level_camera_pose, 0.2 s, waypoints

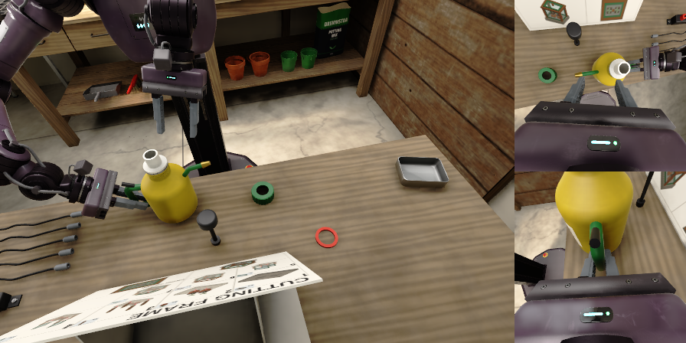R -327 551 380, 78 61 12, 15 0 -99, 16. L -190 358 426, -17 92 -37, -99 -15 7, 56. Base. Camera 1375, -5 76 64, 100 6 0
R418638345578561512515500401016 L453589357483592463401485507056 B500500500

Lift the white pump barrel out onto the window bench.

R418638345578561512515500401000 L444588356480588457406494533056
